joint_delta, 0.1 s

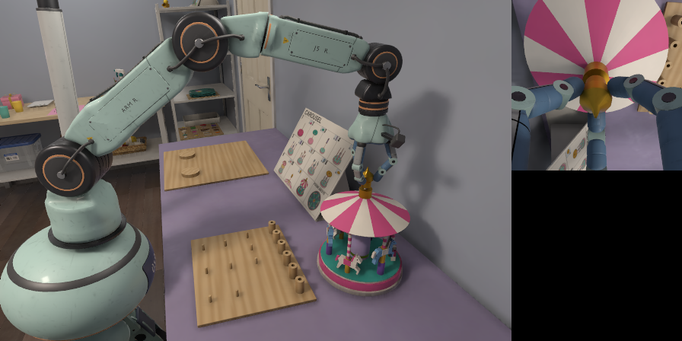R joints 13 42 59 1 74 -164, 613 -140 269, 0 0 -100, -87 49 0, 25, tips 0 -22 146, 18 10 146, -17 10 146. Torso joints 304. Base. Camera 198 -738 616, 22 88 -42, 96 -27 -5

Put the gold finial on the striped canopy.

R500500502500498615485t500505498i493496497m507496497
